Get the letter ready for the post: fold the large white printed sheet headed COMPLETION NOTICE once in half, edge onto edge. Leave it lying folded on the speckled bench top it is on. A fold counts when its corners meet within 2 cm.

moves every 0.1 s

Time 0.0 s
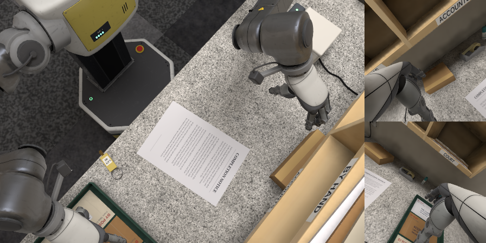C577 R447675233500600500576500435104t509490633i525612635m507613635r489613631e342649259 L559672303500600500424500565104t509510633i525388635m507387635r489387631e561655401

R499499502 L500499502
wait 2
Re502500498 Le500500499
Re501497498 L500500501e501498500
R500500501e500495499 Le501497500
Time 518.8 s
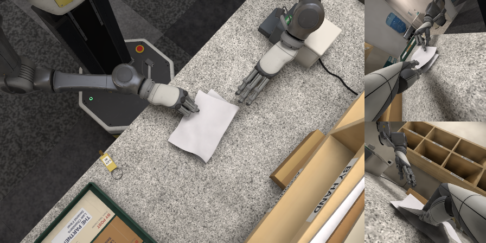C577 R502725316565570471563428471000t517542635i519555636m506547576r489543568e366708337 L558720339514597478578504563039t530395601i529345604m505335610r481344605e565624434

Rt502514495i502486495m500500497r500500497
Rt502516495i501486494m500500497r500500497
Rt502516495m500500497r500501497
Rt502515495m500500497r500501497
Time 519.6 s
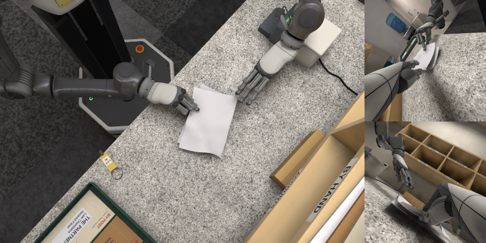C577 R502723316572560465554420474000t517542635i519555636m507548568r489545561e366707332 L558720339514597478578504563039t530395601i529345604m505335610r481344605e565624434

R499497502494501488500t502516495m500501499r500502499
R499497502494501488500t502516495
R499497502495501490500t502516495
R499497501498501494500t502516495
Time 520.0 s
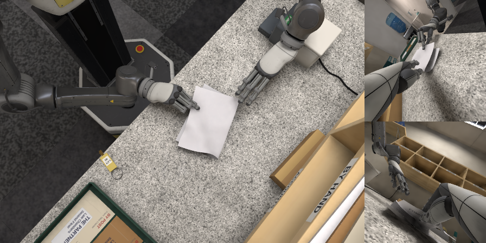C577 R502722317579546459540411479000t517541636i519554635m507548568r489547560e369707322 L558720339514597478578504563039t530395601i529345604m505335610r481344605e565624434

Rt502517495
Rt502517495
R499500500t502517494
Rt502517494
Rt502517494
Rt502517494
Rt502517494
Rt502517494
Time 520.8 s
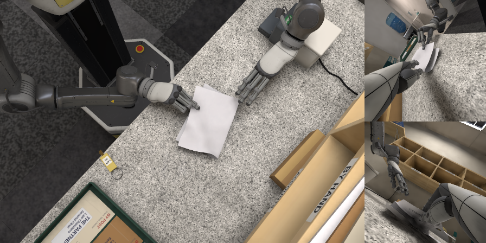C577 R502722317579545459540411479000t517541636i519554635m507548568r489547560e369707322 L558720339514597478578504563039t530395601i529345604m505335610r481344605e565624434

Rt502517495 L491498506500498499500
Rt502517495 L476497519501492499500
Rt502517495 L464496529501488498500
Rt502517494 L461495532501487498500
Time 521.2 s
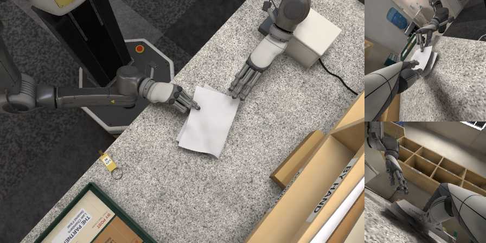C577 R502722317579545459540411479000t517542636i519555635m507548568r489547560e369707322 L550719346517596480571502570039t530395601i529345604m505335610r481344605e565619440

Rt502517494 L463496529501487498500
Rt502517494 L467497526501486498500
Rt502517494 L470498523501486498500
Rt502517494 L473498520502487499500e501482485
